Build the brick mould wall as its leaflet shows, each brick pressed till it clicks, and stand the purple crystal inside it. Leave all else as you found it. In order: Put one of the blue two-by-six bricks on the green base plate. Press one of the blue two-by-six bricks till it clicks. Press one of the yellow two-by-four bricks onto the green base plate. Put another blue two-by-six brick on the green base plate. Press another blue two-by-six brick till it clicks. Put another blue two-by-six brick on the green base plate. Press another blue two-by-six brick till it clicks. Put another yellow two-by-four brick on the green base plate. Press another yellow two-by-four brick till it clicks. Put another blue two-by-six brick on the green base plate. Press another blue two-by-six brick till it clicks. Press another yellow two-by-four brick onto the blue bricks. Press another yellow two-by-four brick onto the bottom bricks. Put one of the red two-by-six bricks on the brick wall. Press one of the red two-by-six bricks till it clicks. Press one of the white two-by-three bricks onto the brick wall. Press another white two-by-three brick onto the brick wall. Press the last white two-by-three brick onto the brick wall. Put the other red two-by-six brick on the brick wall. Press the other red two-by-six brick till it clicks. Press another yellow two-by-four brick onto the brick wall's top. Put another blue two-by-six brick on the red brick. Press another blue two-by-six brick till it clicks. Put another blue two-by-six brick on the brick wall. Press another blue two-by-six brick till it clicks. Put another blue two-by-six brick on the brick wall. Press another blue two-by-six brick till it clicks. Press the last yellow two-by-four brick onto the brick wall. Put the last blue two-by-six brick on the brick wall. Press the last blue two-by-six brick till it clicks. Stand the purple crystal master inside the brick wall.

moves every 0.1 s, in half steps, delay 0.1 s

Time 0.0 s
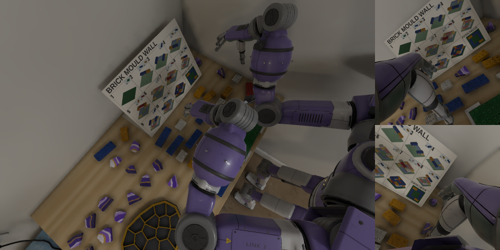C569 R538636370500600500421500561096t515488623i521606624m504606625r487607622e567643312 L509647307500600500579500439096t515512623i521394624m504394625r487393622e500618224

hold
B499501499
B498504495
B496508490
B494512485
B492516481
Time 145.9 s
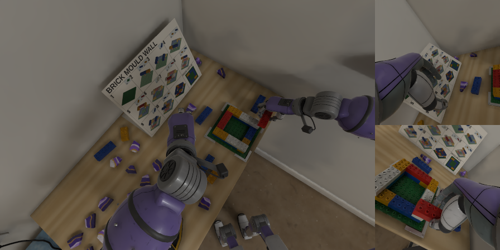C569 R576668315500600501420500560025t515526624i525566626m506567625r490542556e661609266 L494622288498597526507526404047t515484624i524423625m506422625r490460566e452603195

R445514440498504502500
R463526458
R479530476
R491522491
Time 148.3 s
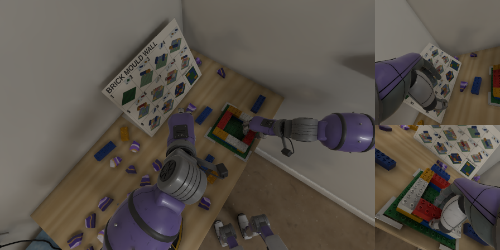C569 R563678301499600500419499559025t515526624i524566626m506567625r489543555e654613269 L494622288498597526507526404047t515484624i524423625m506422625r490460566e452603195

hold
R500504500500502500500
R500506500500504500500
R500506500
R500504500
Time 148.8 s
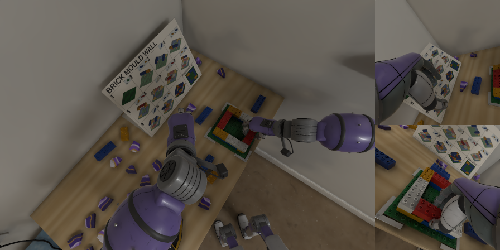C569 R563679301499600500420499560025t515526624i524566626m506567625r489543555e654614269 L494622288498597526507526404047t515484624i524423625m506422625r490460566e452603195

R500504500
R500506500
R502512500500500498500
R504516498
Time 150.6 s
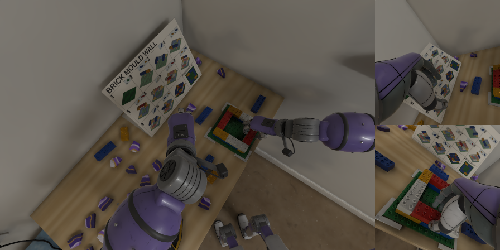C569 R563675301499600500420499560032t515523624i524569626m507570625r489543555e655612269 L494622288498597526507526404047t515484624i524423625m506422625r490460566e452604195

R524494483500494498500t500497500m500503500
R526504481500496498500r501499505
R519510488t500501500r501499505
R507514495498498500500r500499505
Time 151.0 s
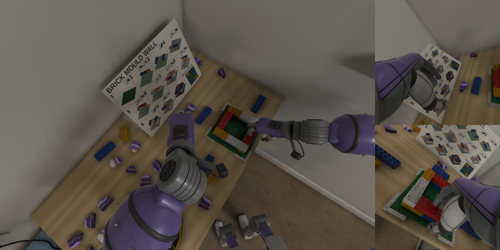C569 R568674297500600501418500557040t515519624i524574626m507574625r490541562e659611267 L494622288498597526507526404047t515484624i524423625m506422625r490460566e452604195

R502522500496500498500r500499503
R504530500495500494500
R506540497495500493500i500502500
R509550495493502491500i500503500e491510505
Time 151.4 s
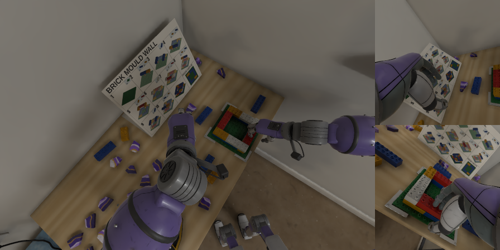C569 R568676297500600500418500557037t515520624i524571625m506572624r490540566e660612267 L494622288498597526507526404047t515484624i524423625m506422625r490460566e452604195

R511548495i500504500m500503502
R510544497m500504503
Ri500506502m500504504
Rm500505505
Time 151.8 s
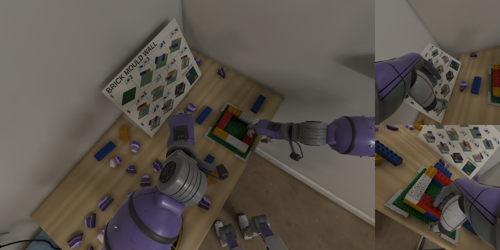C569 R568677297500600500418500557036t515520625i523570624m506571623r490540566e659612267 L494622287498597526507526404047t515484624i524423625m506422625r490460566e452603195

Ri501507502
Ri501508502m500506505
R510540497t500498500i501512502m500510505
R506522497495500494500t500494500i501517502m500515505
R500500498500500500500i501518501m500516505
R485476492i501517500m500516504
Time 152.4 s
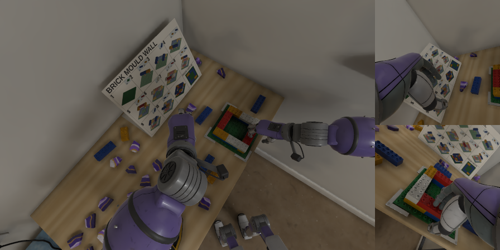C569 R569676297499600501418499557046t515515625i523577626m506577626r490540566e661612266 L495622288498597526507526404047t515484624i524423625m506422625r490460566e452603195

R465456480i501514500
R434456453498502498500i500503500m501505500e453474526
R413472429498506498500i499493500m500494498e424480535
R400486417500506498500i499490500m500492497e400492540
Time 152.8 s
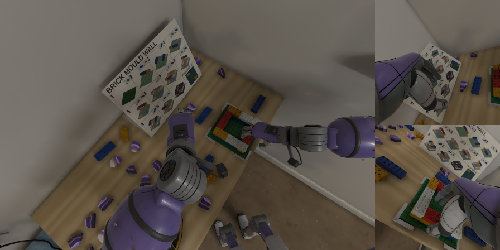C569 R559669290500600501418499558059t515514624i524588626m507588628r490540566e656609269 L494622288498597526507526404047t515484624i524423625m506422625r490460566e452603195

R400494419500506500500m500493498e393502534
R435502445m500497499e428506520
hold
R500500498
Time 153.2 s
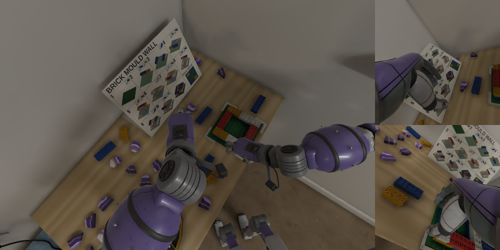C569 R543668276500600501421500561051t515514625i523580626m506580626r490540566e636609275 L494622288498597526507526404047t515484624i524423625m506422625r490460566e452604195

hold
R491502495
R456510465500502500500t500504499i500497499m500497499
R420518435500504500500t500501500i500499500m500499500e399516512
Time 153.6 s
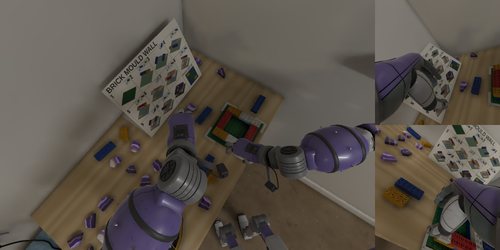C569 R539669273500600500421500561049t515515624i523579626m506579625r490540566e632610276 L494622288498597526507526404047t515484624i524423625m506422625r490460566e452604195

R409528426500506500500e382522506
R418536433e389526497
R449544456500502500500
R471544475
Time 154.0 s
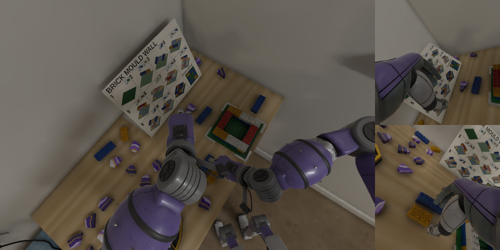C569 R524675261500600500423500563049t515515624i523579626m506579625r490540566e613613277 L494622288498597526507526404047t515484624i524423625m506422625r490460566e452603195

R489528491
hold
R500502500
hold
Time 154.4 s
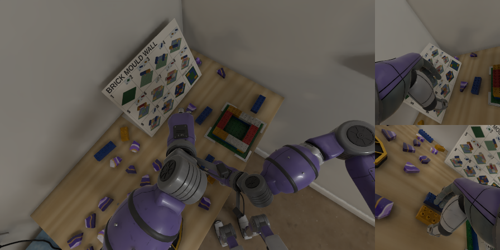C569 R521680259500600500423500564049t515515624i523579626m506579625r490540566e608618276 L494622288498597526507526404047t515484624i524423625m506422625r490460566e452604195

R500502500500502500500t500503500i500496500m500497500
R502516502t500505500i500494500m500495500
R502530504i500494500m500495500
R502532504t500504500i500493500m500495500
R502526502t500504500i500493500m500495500
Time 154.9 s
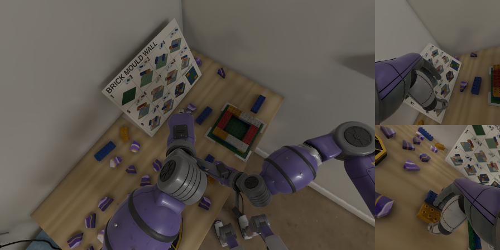C569 R522683259500600500423500564040t515519624i523573626m506574625r490540566e608620275 L494622288498597526507526404047t515484624i524423625m506422625r490460566e452604195

R500516500t500504500i500493500m500495500
R500508500t500504500i500493500m500495500
Rt500500499i500493499m500495500
R500502500498500500500i500498499m500495500
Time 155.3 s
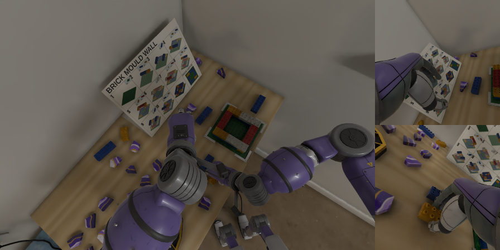C569 R522686259500600501423500564030t515522625i523566626m506568625r490540566e608623275 L494622288498597526507526404047t515484624i524423625m506422625r490460566e452604195

Rt501509499i500494499m500497499
Rt502525495i499489497m500493497r500500498
Rt504537488i497483494m499487494r500500497
Rt505538485i497481492m499485492r500500497
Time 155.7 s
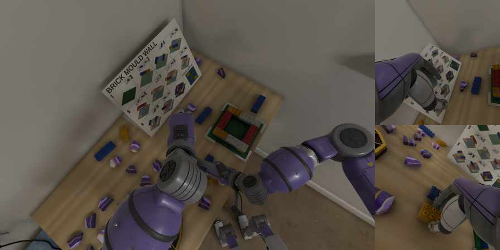C569 R522687259500600500423500564027t515522624i524563626m506565625r490540565e608623275 L494622288498597526507526404047t515484624i524423625m506422625r490460566e452604195

Rt505539485i497479492m499483492r500500497
Rt505538485i497478492r500500497
R500484500e500484502
R500456500r500501497e500466504
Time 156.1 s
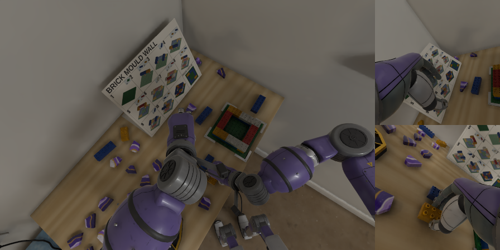C569 R522686259500600499423500564025t514524624i525563626m507565625r490540560e608622275 L494622288498597526507526404047t515484624i524423625m506422625r490460566e452604195

R502432520e513452507
R508424555e535450508
R515434591t506538485r500501498e549454506
R518452617e551466504
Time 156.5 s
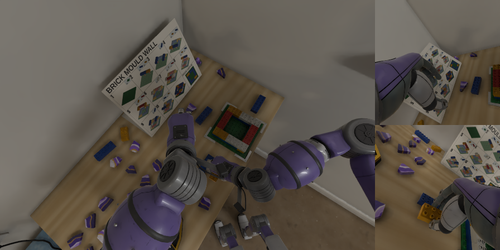C569 R523672267500600500423500564025t514524625i525563626m507565625r490541558e614612277 L494622288498597526507526404047t515484624i524423625m506422625r490460566e452603195

R518472625500498500500e542482501
R519486629r500501499e532494500
R520498622e522502499
R519512611e510512501
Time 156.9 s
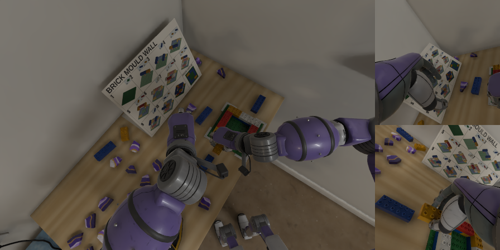C569 R526667290500600499423500564025t514524625i525563626m507565625r490542556e620609277 L494622288498597526507526404047t515484624i524423625m506422625r490460566e452603195

R512520585e504516500
R508534555e498522500
R503528530502500502500
hold
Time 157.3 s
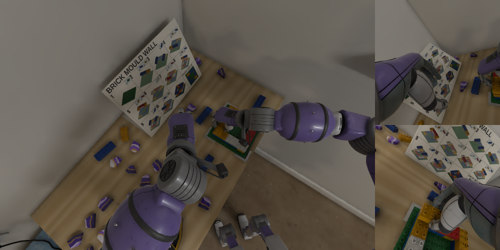C569 R529671309500600499423500564025t514524625i525563626m507565625r490543556e621612277 L494622288498597526507526404047t515484624i524423625m506422625r490460566e452604195

R500502502
hold
Rt507538484i495478491m499483493
R500502500498500500500
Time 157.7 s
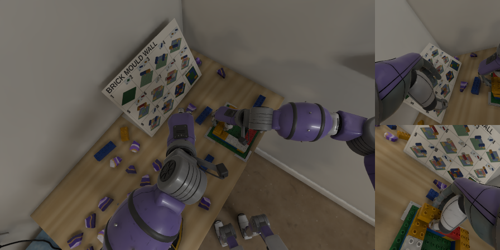C569 R530673310499600500423500563025t514524625i525563626m507565625r490543556e621614277 L494622288498597526507526404047t515484624i524423625m506422625r490460566e452604195

R500504502496504498500
R498504502
R498504500498502498500
R500504500
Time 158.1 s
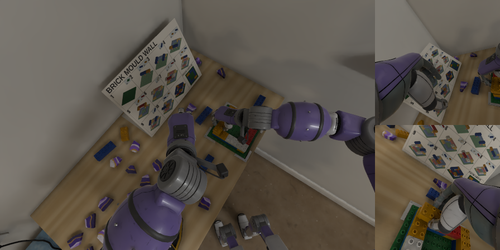C569 R530674310500600498424501565025t517524624i523564626m507564625r490543556e620614277 L494622288498597526507526404047t515484624i524423625m506422625r490460566e452604195

R500506500
R502510500
R504518500500500498500
R504528500498500496500t503538485m499485494
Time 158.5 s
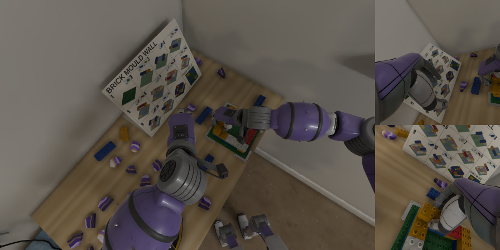C569 R530674310500600498424502565025t517524624i523564626m507564625r490543556e620614277 L494622288498597526507526404047t515484624i524423625m506422625r490460566e452604195

R506540497
R508544497i498479492m499484493
hold
R506534497
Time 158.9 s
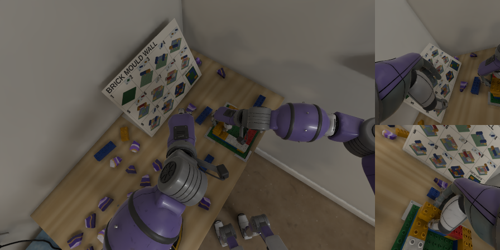C569 R529675310500600498424501565025t517523624i523563626m506563624r490543556e620615277 L494622287498597526507526404047t515484624i524423625m506422625r490460566e452604195

R504518498498500496500
R502510498500500498500
hold
hold
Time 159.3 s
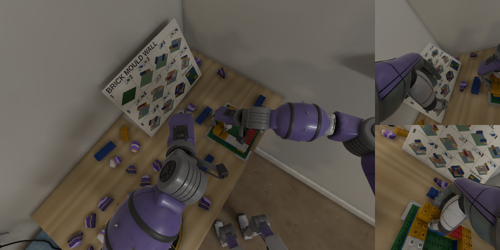C569 R529675311500600498424502565025t517523624i525563626m507563624r490543556e620615277 L494622288498597526507526404047t515484624i524423625m506422625r490460566e452604195

hold
hold
R502506498
R500500500500500500500
R500496500
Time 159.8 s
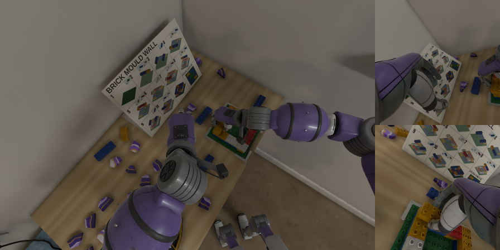C569 R530675310500600498424502565025t516523624i525563626m507563624r490543556e620615277 L494622288498597526507526404047t515484624i524423625m506422625r490460566e452604195

R500492500
Re500488500
hold
hold
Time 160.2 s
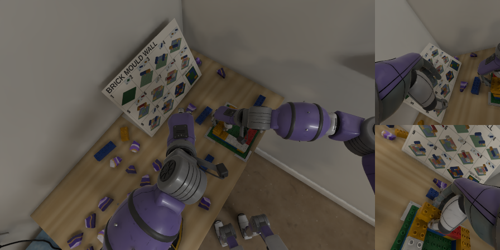C569 R530674311500600498424501565025t516523624i525563626m507564625r490543556e620614277 L494622288498597526507526404047t515484624i524423625m506422625r490460566e452604195

R500500500
R500500500500498500500
R500500500500492500500
R500502498500486500500
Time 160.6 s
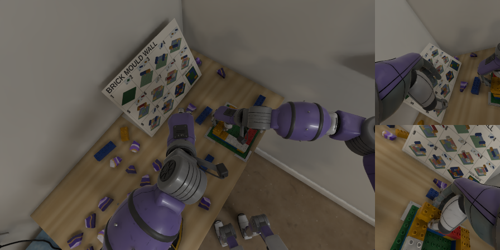C569 R529674310500600498423501564025t516523624i525563626m507564625r490543556e620613277 L494622288498597526507526404047t515484624i524423625m506422625r490460566e452604195

R500504500
R500506500500496500500
R500506500
R500508500
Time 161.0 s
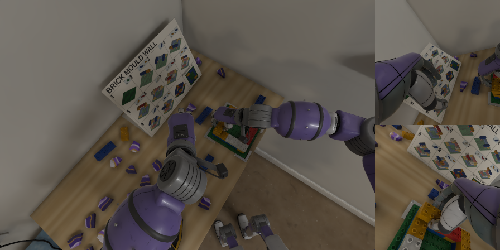C569 R530674310500600498420501559025t516523624i525563626m507564625r490543556e621614277 L494622288498597526507526404047t515484624i524423625m506422625r490460566e452604195

R502512500
R504520500500500498500
R506530497
R508538497498500496500
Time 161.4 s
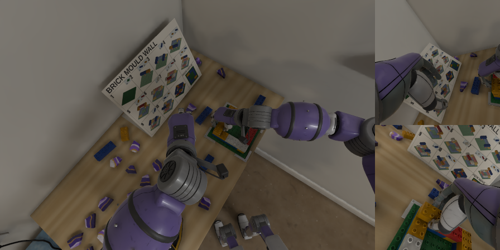C569 R529675310500600499420501559025t516523624i525563626m507564624r490543556e621615277 L494622288498597526507526404047t515484624i524423625m506422625r490460566e452604195

R508538497
R506532497
R504518500498500498500
R502506500
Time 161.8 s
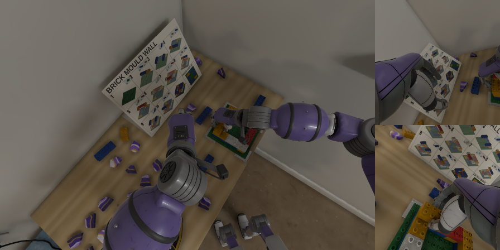C569 R529676310500600499419501559025t516523624i525563626m507563624r490543556e620616277 L494622288498597526507526404047t515484624i524423625m506422625r490460566e452604195

R502504500500500500500
hold
hold
hold
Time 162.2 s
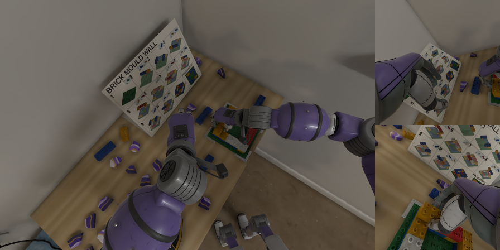C569 R530676310500600499419500559025t516523624i525563626m507564624r490543556e621616277 L494622288498597526507526404047t515484624i524423625m506422625r490460566e452604195

R500502500t502530490i496484494m499488495
R500500500500500500500t500511498i499495499m500496499
Rt500499500i500501500m500501500
R500496500t500499500i501501500m500501500
R500476498t500499500i500502500m500502500
R497454492t500499500i500502500m500502500e504468500
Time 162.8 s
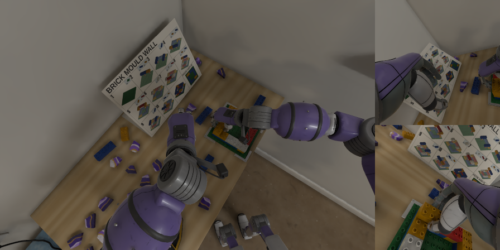C569 R530675310500600499419500559030t516520625i526565626m507566625r490543556e621616277 L494622288498597526507526404047t515484624i524423625m506422625r490460566e452604195

R485450461t500496499i500506499m500505500r500499502
R469462425t499493499i499512499m500511500r500499505
R458484402t499494500i499512500m500511501r500499505
R455500392t499497500i499508500r500499506
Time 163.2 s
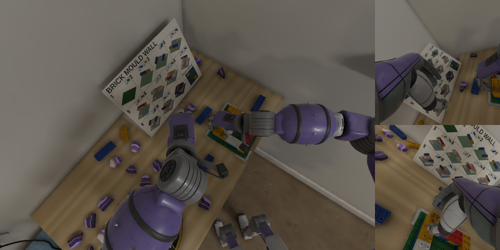C569 R525666300500600499419500559044t516515624i525574625m507574625r490542559e620610277 L494622288498597526507526404047t515484624i524423625m506422625r490460566e452603195

R458516394500498500500i499503500r500499505e455500497
R460526402t500501500r500499504e449506496
R466538413e453518495
R474546433500500500500
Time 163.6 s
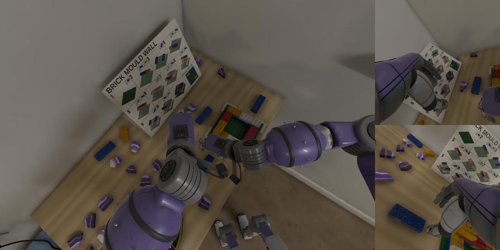C569 R516670278500600500419500559050t515514624i524579625m507579626r490541565e612610276 L494622288498597526507526404047t515484624i524423625m506422625r490460566e452603195

R483546460
R492544479
R497526492
hold
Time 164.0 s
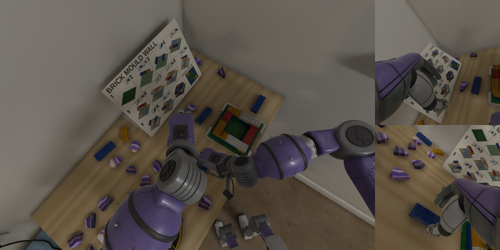C569 R513679270500600500419500559049t515514624i524579625m507579626r490540566e605617275 L494622288498597526507526404047t515484624i524423625m506422625r490460566e452604195

R500502500
hold
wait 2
R498516502t500505500i500495500m499494500
R498530502500502500500
